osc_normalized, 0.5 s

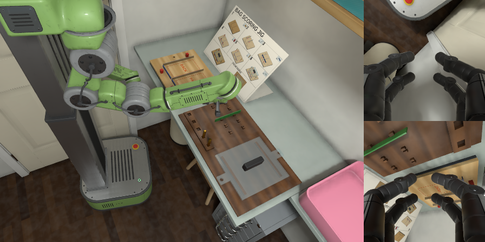R 497 -126 1018, 10 50 -86, -99 17 -1, 20, tips 18 -18 146, 18 18 146, -18 18 147, -18 -19 147. L 169 241 601, -2 13 -99, -84 53 9, 29, tips 18 23 147, 18 -22 147, -18 -22 147, -18 23 147. Base. Camera 166 -769 1817, 18 55 -81, 98 -20 8

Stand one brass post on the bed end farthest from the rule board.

[-0.252, -0.546, -0.127, 0.025, 0.005, -0.060, 0.67, 0.000, 0.000, 0.000, 0.000, 0.000, 0.000, 0.000, 0.000, 0.000, 0.000, 0.000, 0.000, -0.002, -0.001, 0.001, 0.000, 0.000, 0.000, 0.53, 0.000, 0.000, 0.000, 0.000, 0.000, 0.000, 0.000, 0.000, 0.000, 0.000, 0.000, 0.000, 0.000, 0.000, 0.000]
